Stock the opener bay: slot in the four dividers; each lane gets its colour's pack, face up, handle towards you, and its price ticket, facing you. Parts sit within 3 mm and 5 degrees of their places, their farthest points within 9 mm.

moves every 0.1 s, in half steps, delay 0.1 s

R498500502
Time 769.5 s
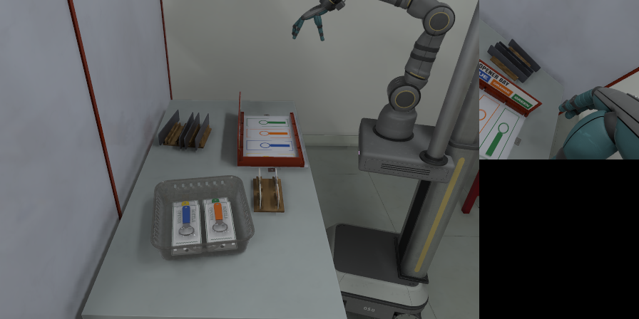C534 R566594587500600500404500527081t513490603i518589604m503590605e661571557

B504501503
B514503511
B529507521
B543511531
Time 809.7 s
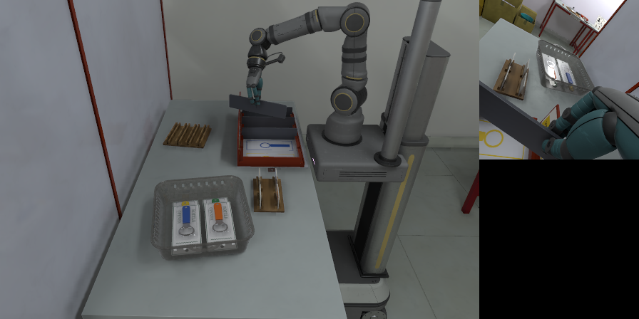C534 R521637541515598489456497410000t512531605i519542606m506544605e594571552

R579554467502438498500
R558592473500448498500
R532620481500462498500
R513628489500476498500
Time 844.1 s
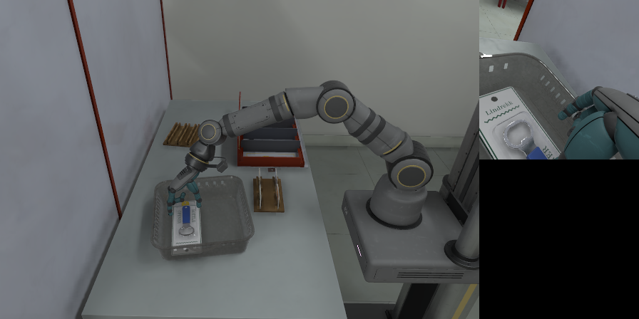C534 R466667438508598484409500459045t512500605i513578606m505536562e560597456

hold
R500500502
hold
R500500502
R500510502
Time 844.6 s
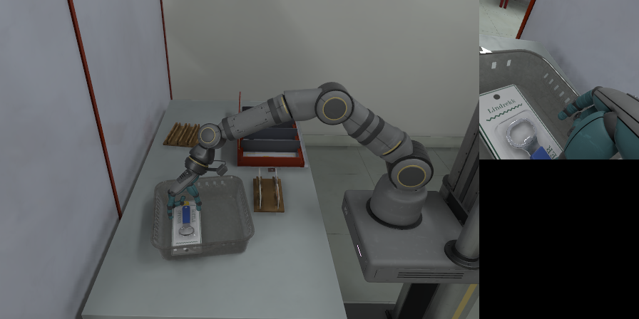C534 R466669438508598484409500458045t512500605i513578606m505536562e559598456

R502520502
R502528502
R504532502500498500500
R502536502
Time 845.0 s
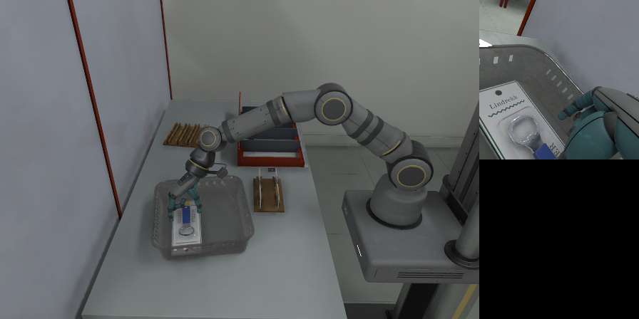C534 R467672438508598484409500458045t512500605i513578606m505536562e559599456

R502536502t500502500i500498500
R500528500t500504500i500496500
R500518500t500504500i500496500
R500508500t500504500i500496500
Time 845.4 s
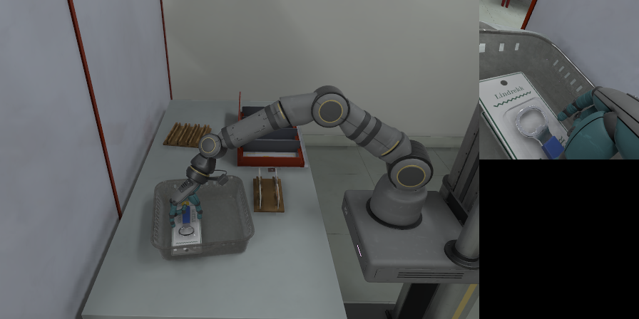C534 R467677438508598484409500457041t512502605i513576606m505536562e558601457

Rt500504500i500496500
Rt500504500i500496500
Ri500501500
Rt500501500i500498500
Rt501506500i501492500m500500498
Rt501511500i501486500m500500497
Rt501513499i501486499
R502500502t500514499i501486499m500500497
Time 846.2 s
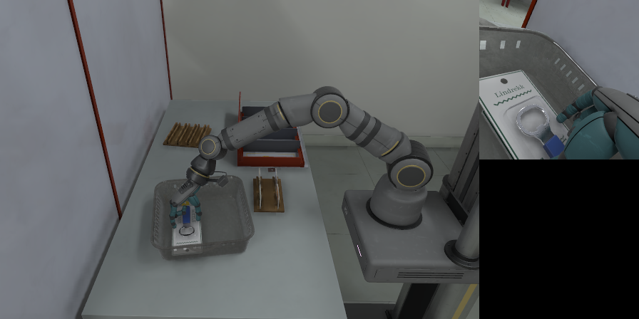C534 R467678438508598484409500458035t513506605i513572606m505536561e557601457

Rt500514499m500500497
Rt500514499i501486499
Rm500500497
R500500502
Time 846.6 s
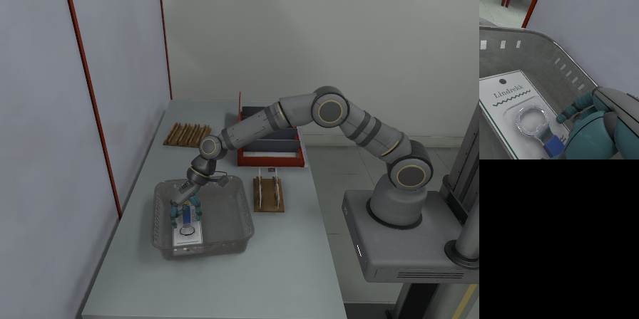C534 R467678438508598484409500458034t513507605i513571606m505536557e558601458

hold
Rm500500498
R500488502
R500468502
R507436513500506500500
R521404534500516502500m500501499e545438490
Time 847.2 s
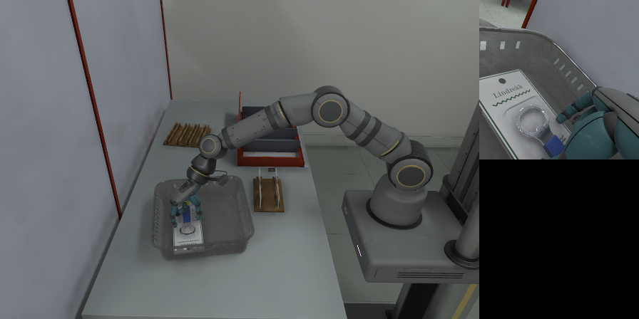C534 R467677438508598484409500458034t512507604i513571606m505536554e558600457

R542390564500530500500
R563392597500544500500
R577410621500554500500
R587430637500562500500
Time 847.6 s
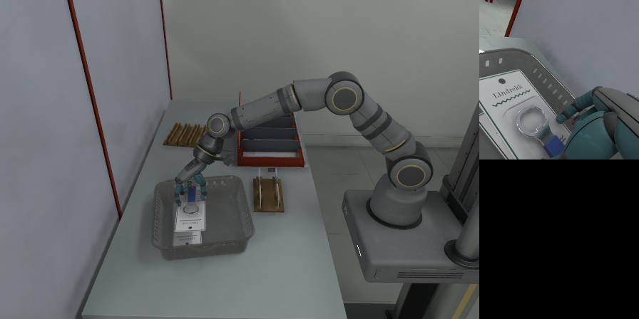C534 R472662446505598483405500469035t512507604i513571606m505537553e567590456

R594448644500566500500
R596462648500568500500
R596472650502568498500
R596476652502568498500
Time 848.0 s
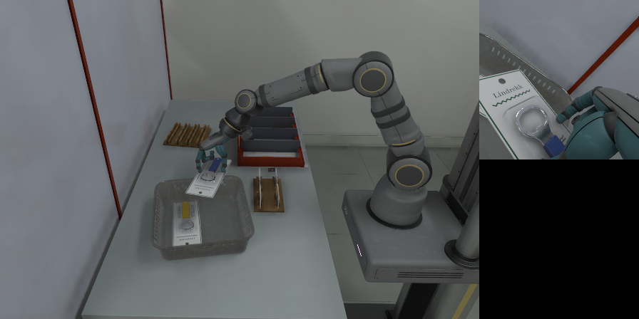C534 R485652467499598482400499503035t512507604i513571606m505537553e582579456

R596478652502570498500
R598478652502570498500
R596478652502570498500
R596478652502568498500
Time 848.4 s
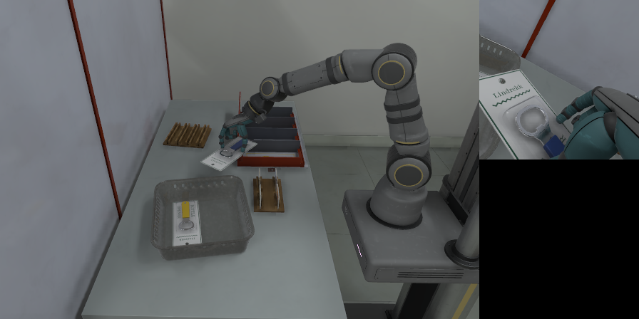C534 R500648491493599484408500539035t512507604i513571606m505537553e592574455

R594478652502568500500
R596478652502568498500
R596480650502570498500
R596484650502570498500
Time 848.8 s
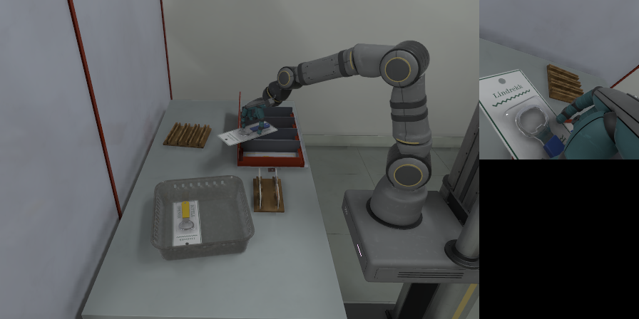C534 R515645514488599488428500570035t512507604i513571606m505537553e597573455

R589502642502566498500
R580532629502560498500
R566566604502548498500
R547598576502536500500t502514499m500501500
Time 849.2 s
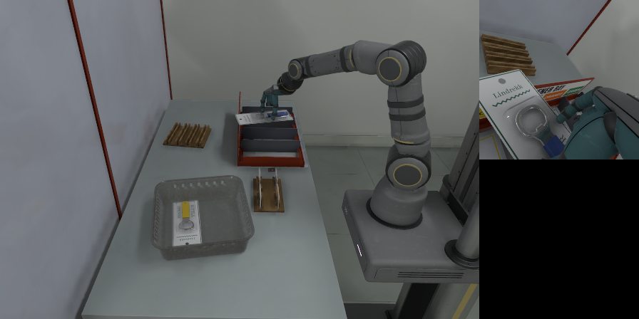C534 R529645537486599493458500591035t512507604i513571606m505537553e594574458

R528608548500522500500
R516600527500512500500
R507574511
R502544504
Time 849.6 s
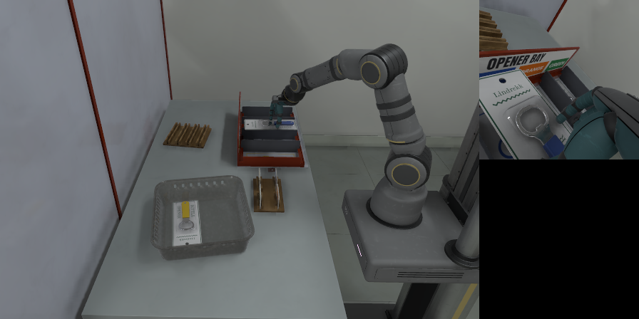C534 R536660547485599495473500596035t513507605i513571606m505538553e587578464

hold
hold
hold
hold
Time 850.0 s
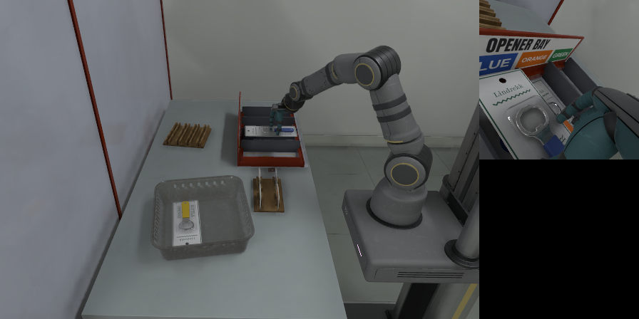C534 R536665547485599496473500596035t513507605i513571606m505538553e585579466

R498512498502502496500
R496526498501502494500
R496544498
R498554502498500496500
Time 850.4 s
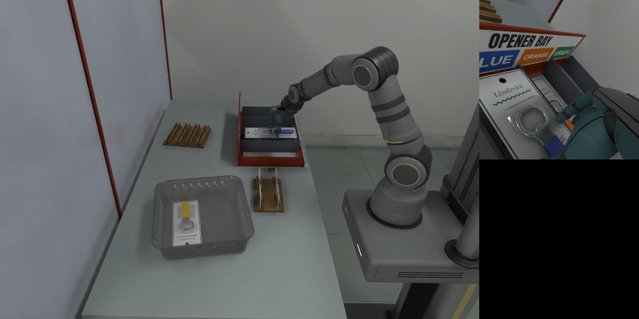C534 R536667547486599496474500597035t513507605i513571606m505538553e584580466

R498558500
R500554502
R500546500498500500500
R500536500
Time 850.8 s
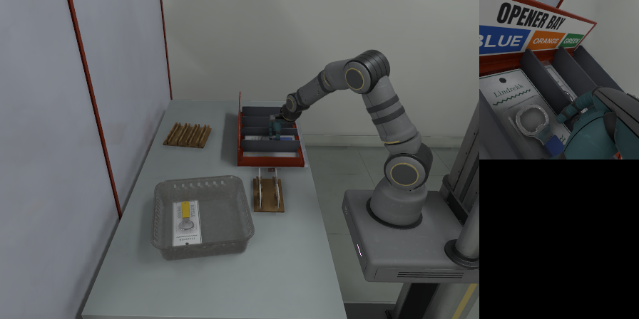C534 R536676547488599495474502597035t513507605i513571606m505538553e581583469

hold
R500512500t501510499i501490499
Rt500504500i500496500
Rt500499500i500501500
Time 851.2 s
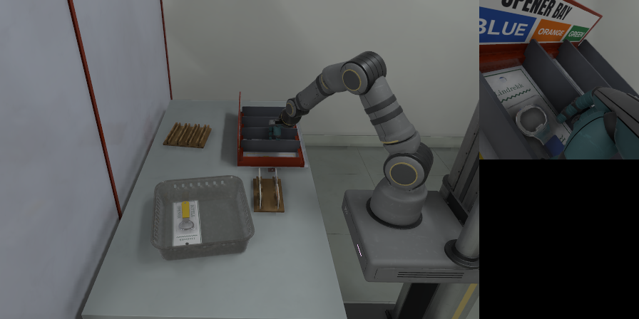C534 R536680547488599495474502597035t513507604i513571605m505538553e580585471

Rt500499500i500501500
Rt500498500i500502500
hold
R498498500
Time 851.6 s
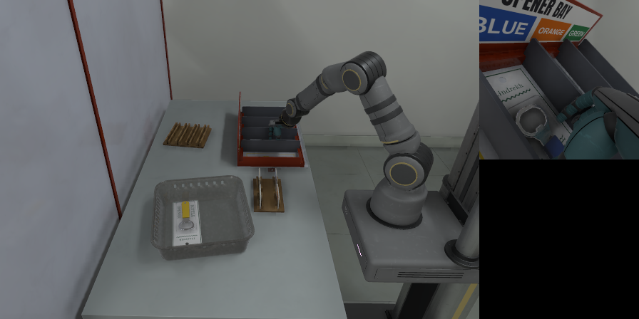C534 R536680547488599495474502597039t513504604i513573606m505538553e580585471

R498494500i500501500
R498490500
R500484500
R500478500i500501500
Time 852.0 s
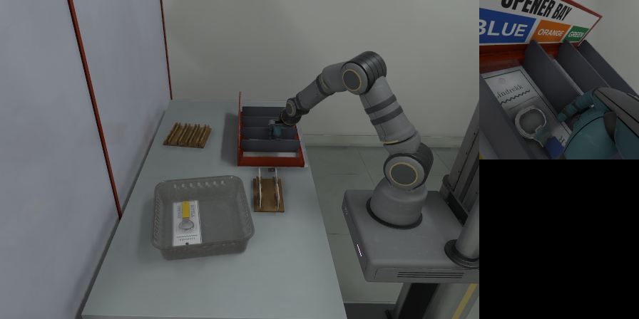C534 R536680547488599495474502597039t513504604i513574606m505538553e580585471

hold
hold
hold
hold
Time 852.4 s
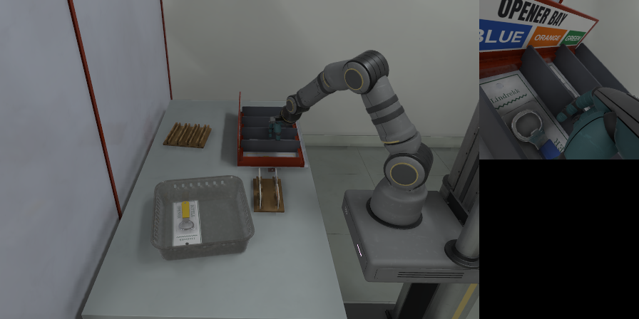C534 R536677547488599495474502597040t513504604i513574606m505538553e581584470

R500478500
R500456500
R498428498
R495406494500498500500t500497500i500503500m500499504
R484384477500488500500t500496500i500504500m500500505
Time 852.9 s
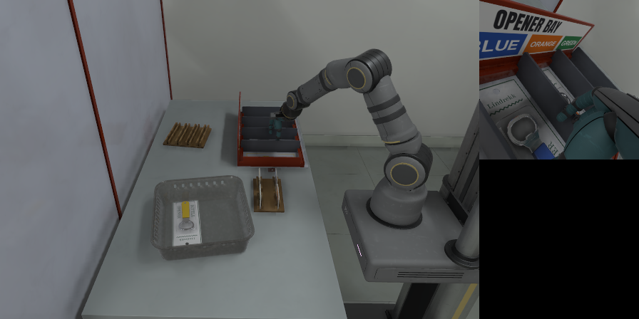C534 R536672547488599495474502597040t513504604i513574606m505538553e582582468

R468372457500476500500m500500505
R445386423500460502500m500500505
R428410396500448502500m500499504
R412446375500436502500m500499504
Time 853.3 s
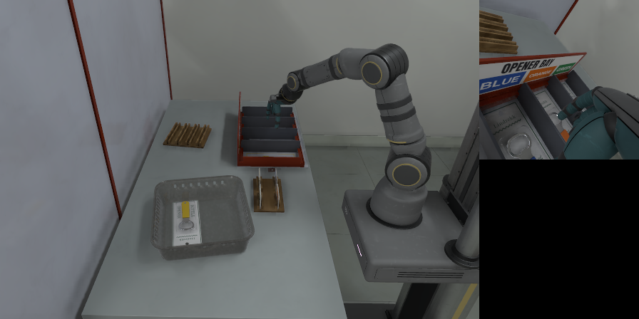C534 R532654542488599494465502594045t513500604i513578606m505538559e589576461

R405474362498430502500
R401498358498428502500
R400512356498428502500
R398522357498428502500
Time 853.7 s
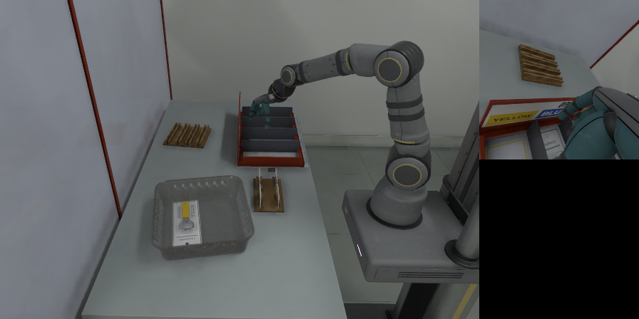C534 R520647524490599490438501579045t513500604i513578606m505537562e594574457

R398528357498428502500
R399530359498426502500
R399528359498426502500
R401528358496428502500
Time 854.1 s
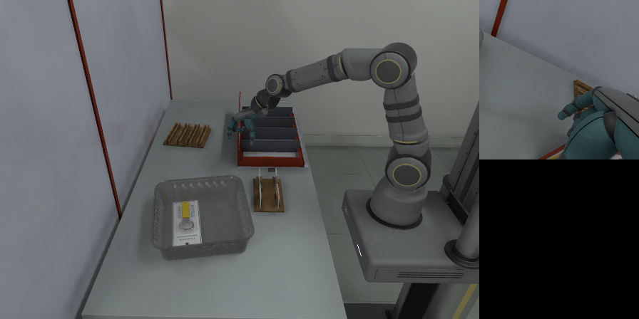C534 R502651499494599486411501545045t513500604i513578606m505537562e591575457

R401528358496428502500
R401530360496430502500
R403532364496430502500
R406536368498432502500
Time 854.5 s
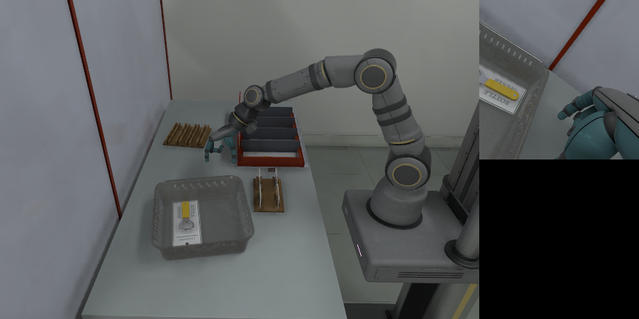C534 R487655477500599484400501507045t513500604i513578606m505537562e581580460

R410542374498436500500
R419550383498440500500
R428558394498448500500
R447562421498460502500
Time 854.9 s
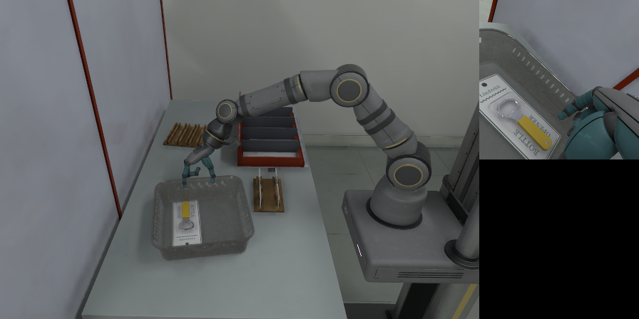C534 R473662457506599484404501472045t513500604i513578606m505537562e567590461

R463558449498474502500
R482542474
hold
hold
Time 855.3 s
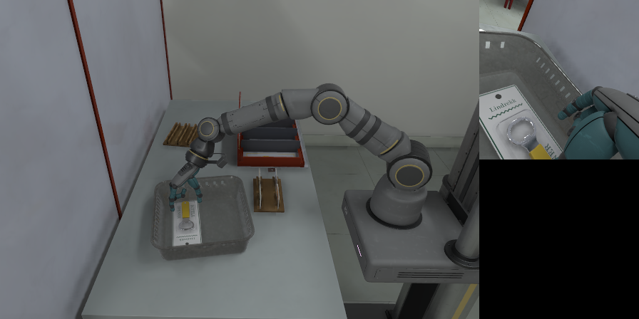C534 R466671446508598484411500455045t513500604i513578606m505537562e558601461

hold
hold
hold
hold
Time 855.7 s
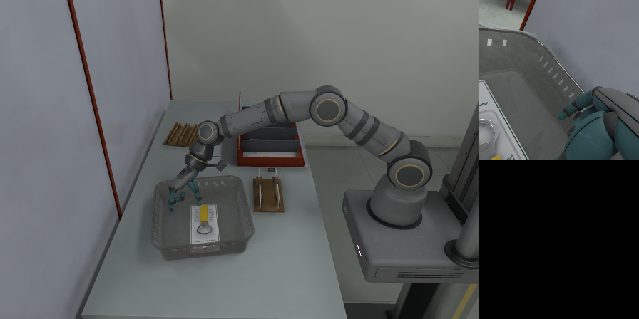C534 R466672446508598484411500454045t513500604i513578606m505537562e558602461

R514496497
R527494491500502500500
R553492485500506500500
R570492479500508500500
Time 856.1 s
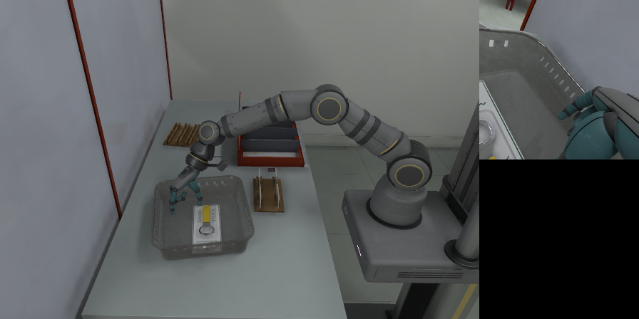C534 R467672445508598484411500454045t513500604i513578606m505537562e559600461

R570498479500510500500
R559504483
R535508489
R518506496500502498500
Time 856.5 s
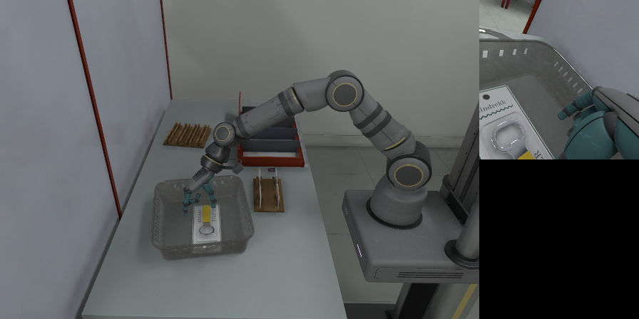C534 R477671442507598484409499458045t513500604i513578606m505537562e566591460

hold
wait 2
R500498500
R502504500
R504514500500502500500
